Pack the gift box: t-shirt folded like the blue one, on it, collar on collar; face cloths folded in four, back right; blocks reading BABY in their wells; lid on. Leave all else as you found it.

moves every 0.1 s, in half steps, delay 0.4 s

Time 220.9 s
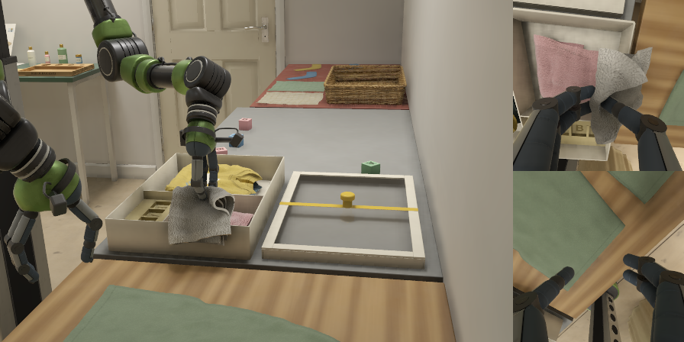C519 R422602446500600500417500445065t500459645i512540647m488540647e371559515 L468612538500600500480500402004t500510642i512488645m488489645e414553621

L505530535
L505530535
L505528535
L505528535
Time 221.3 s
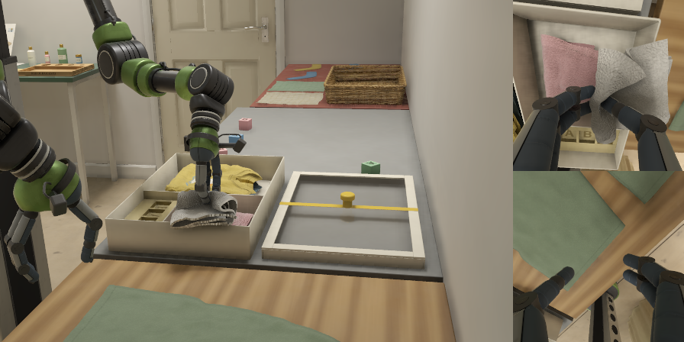C519 R422602446500600500417500445065t500459645i512540647m488540647e371559515 L469616544500600500480500402004t500510642i512488645m488489645e413555624

L504526533
L503524531
L505522531
L504520529
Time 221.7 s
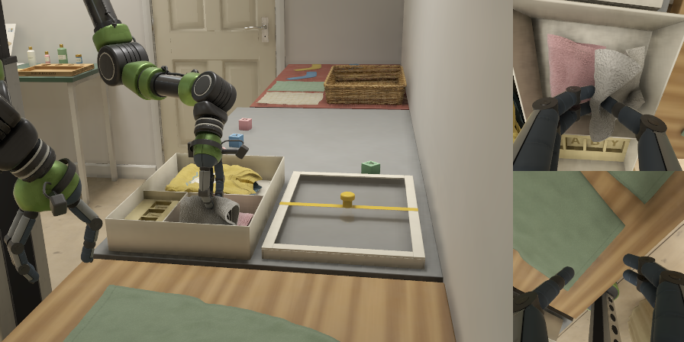C519 R422602446500600500417500445065t500459645i512540647m488540647e371559515 L470621549500600500480500402004t500510642i512489645m488489645e412557627

L504520529
L502520530
L504520529
L503518527
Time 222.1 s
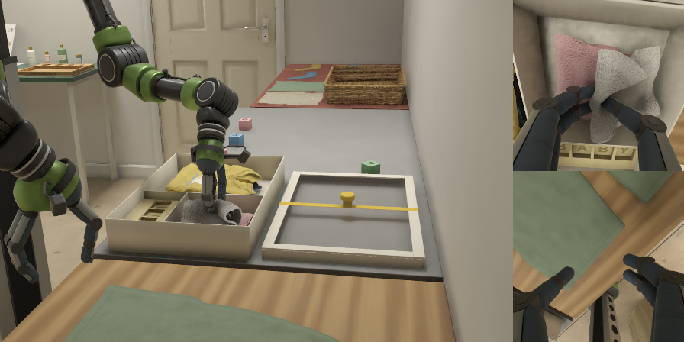C519 R422602446500600500417500445065t500459645i512540647m488540647e371559515 L471625554500600500480500402004t500510642i512489645m488489645e412558630

L503516525
L503514525
L502510519
L501506513
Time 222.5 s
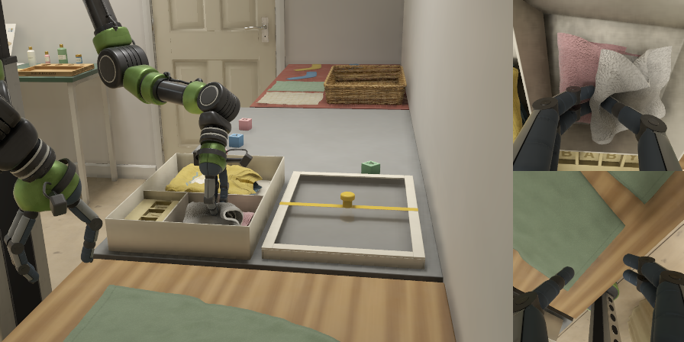C519 R422602446500600500417500445065t500459645i512540647m488540647e371559515 L471628557500600500480500402004t500510642i512489645m488489645e411559632

hold
hold
hold
L500500509
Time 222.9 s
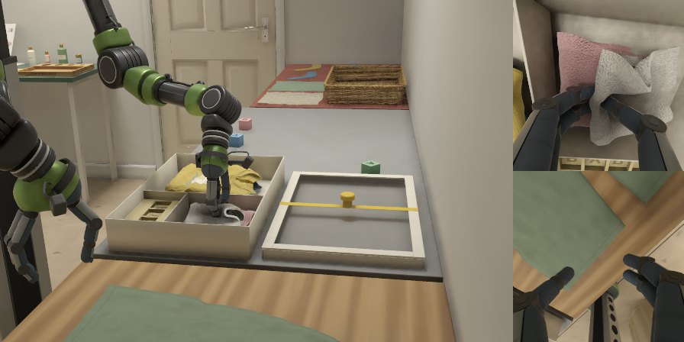C519 R422602446500600500417500445065t500459645i512540647m488540647e371559515 L472631561500600500480500402004t500510642i512489645m488489645e411560634

L499498513
L501498517
L502496519
L502496519
L502496519t500483492i500515494
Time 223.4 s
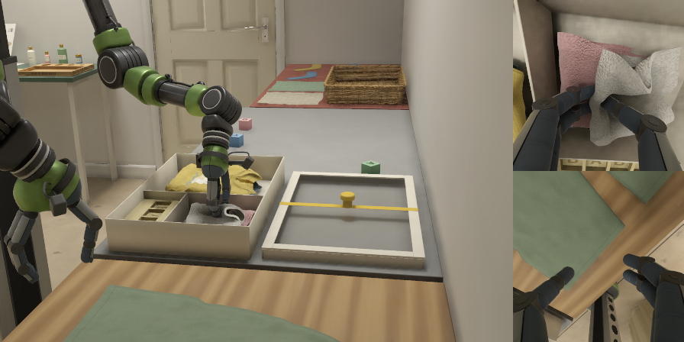C519 R422602446500600500417500445065t500459645i512540647m488540647e371559515 L472631561500600500480500402004t500510642i512489645m488489645e411560634

Lt500489495i500510496m500510496
Lt500501501i500499500m500499500
L499498503t500510503i500492501m500492501
Lt500511503i500492501m500492501
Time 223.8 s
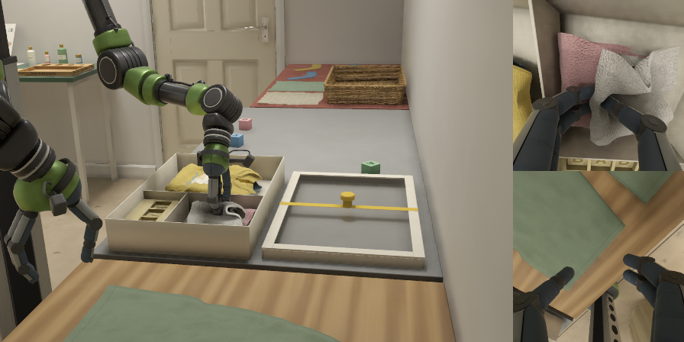C519 R422602446500600500417500445065t500459645i512540647m488540647e371559515 L473631564500600500480500402004t500510642i512489645m488489645e410560636

L499496498t500514503i500490501m500490501
L498496496t500511502i500494501m500494501
Lt500512501i500495500m500495500
L497498497t500510500i500497500m500496500
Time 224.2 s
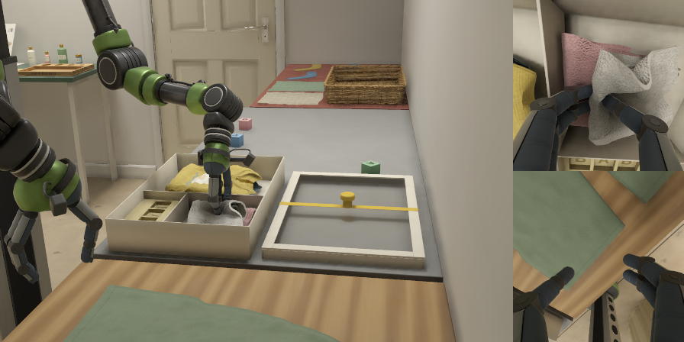C519 R422602446500600500417500445065t500459645i512540647m488540647e371559515 L473630565500600500480500402014t500515644i512484646m488484646e410561636

L497498497t500509500i500497500m500496500
L497498497502500499500t500508500i500496500m500495500
L499496498506500499500i500496500
L498494501513500499500t500506500i500495500m500496500
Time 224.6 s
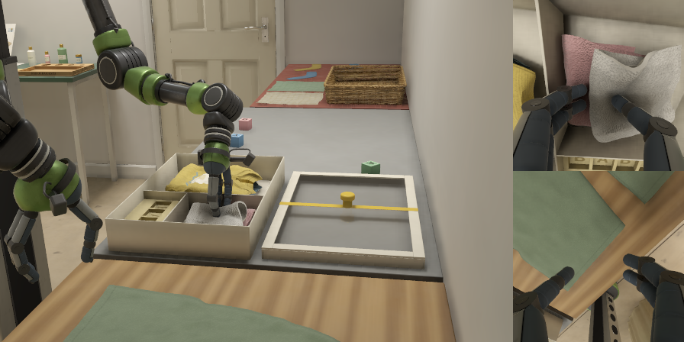C519 R422602447500600500417500445065t500459645i512540647m488540647e371559515 L473630565500600500480500402032t500526646i512476647m488477647e410561636

L499490503518500496500t500504500
L499490503520500495500t500505500i500496500m500496500
L499490503522500495500t500503500
L500490504520500495500t500502500
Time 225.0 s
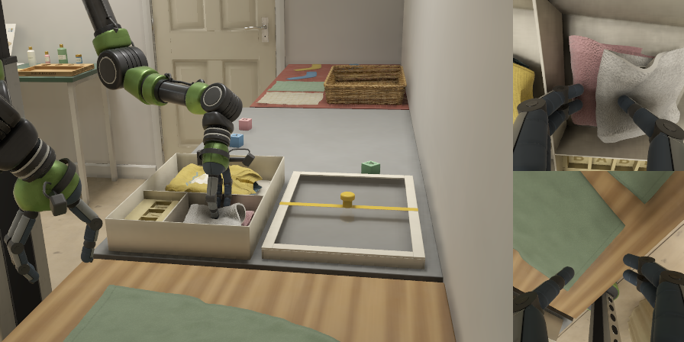C519 R422602447500600500417500445065t500459645i512540647m488540647e371559515 L473630564500600501480502402046t500535645i512472647m488471647e410560635

L499492503514500498500t500500501
Lt500499500
Lt500497500
Lt500496500
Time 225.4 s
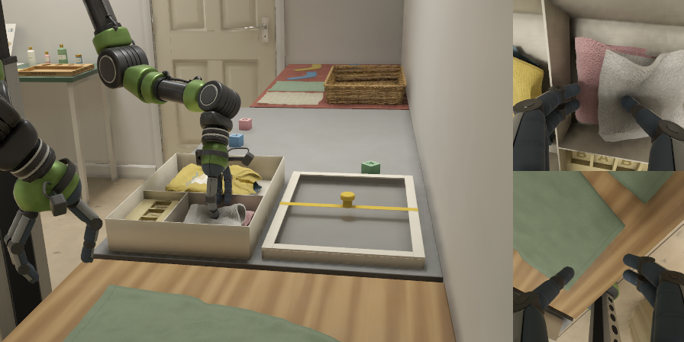C519 R422602446500600500417500445065t500459645i512540647m488540647e371559515 L473629564503599512480512403054t500539645i512468647m488468647e411559633

hold
Lt500497500
Lt500497500
L497496503t500499500i500498500m500499500
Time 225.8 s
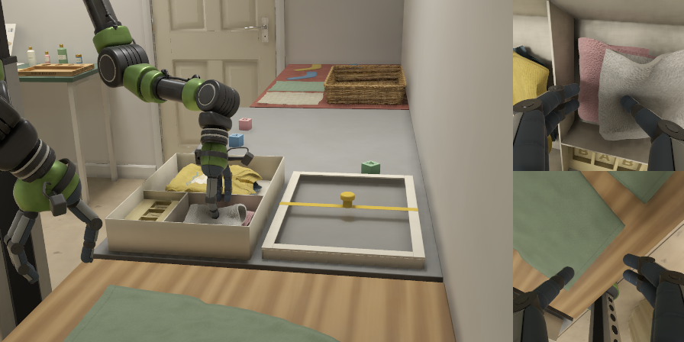C519 R422602446500600500417500445065t500459645i512540647m488540647e371559515 L473628564503599517480517403053t500538646i512467647m488467647e412558631

L499484503497500499500
L498472501494500501500t500501500i500497500m500498500
L498462501490500502500i500498500m500498500
L497454499488502503500t500502500i500498500m500497500
L502446499486510504500t500502500m500498500
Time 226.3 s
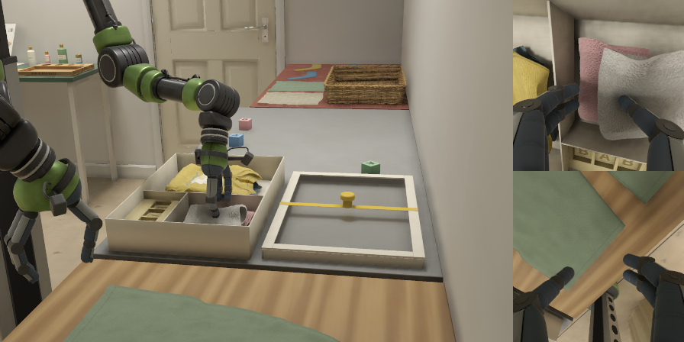C519 R422602446500600500417500445065t500459645i512540647m488540647e371559515 L473628564503599517480517403051t500535646i512467647m488467647e412558631

L506438499486518504500t500503500i500498500m500498500
L509432500486526504500
L511430500488530503500t500502500i500498500m500498500
L511428500488532503500
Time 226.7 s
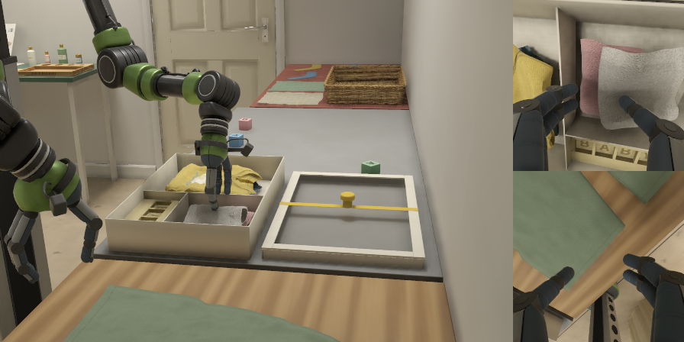C519 R422602446500600500417500445065t500459645i512540647m488540647e371559515 L473622564502599512480512403054t500536646i512464647m488465647e411559632

L511432500488532503500
L507450501491524504500
L503470503
L501486502
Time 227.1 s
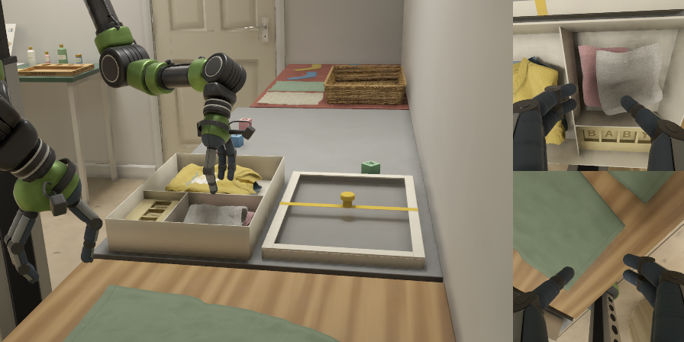C519 R422602446500600500417500445065t500459645i512540647m488540647e371559515 L474612564502600505467505406058t500538646i512463646m488463647e412559633

hold
hold
hold
hold
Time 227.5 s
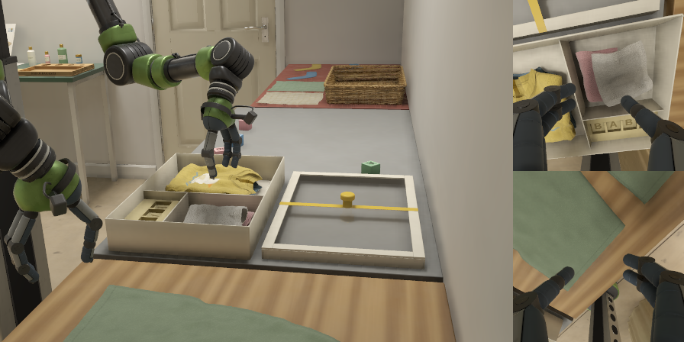C519 R422602446500600500417500445065t500459645i512540647m488540647e371559515 L476605563500600500456500410059t500539646i512462646m488462647e415557632

hold
L505512502513492494500t500502500i500498500m500498500
L513524499525482491500t500504500i500496500m500496500
L519534498534476489500i500497500
L523538496538472487500t500504500i500496500m500496500
L523538496540472486500
L521540497540474486500
